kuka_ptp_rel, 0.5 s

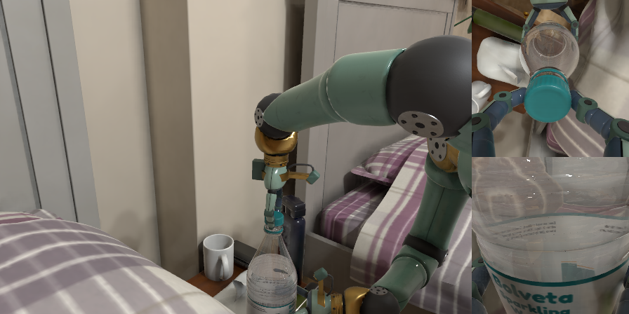R joints 7 20 -42 117 109 62 -11, 414 -109 158, 96 -26 -8, -26 -97 0, 78, tips 0 -41 97, 0 48 96. L joints 137 -8 -119 78 -48 69 137, 419 -113 316, 0 0 -100, 37 93 0, 24, tips 0 16 95, 0 -19 96. Torso joints 130. Camera 504 416 605, -4 -95 -32, -100 4 0

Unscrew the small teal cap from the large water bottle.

R: PTP_REL {A1 0.00, A2 -0.02, A3 0.01, A4 0.16, A5 0.07, A6 0.04, A7 -0.18}
R: GRIP(62.8)
L: PTP_REL {A1 3.85, A2 -0.28, A3 3.35, A4 -1.37, A5 2.68, A6 4.53, A7 0.33}
L: GRIP(9.3)
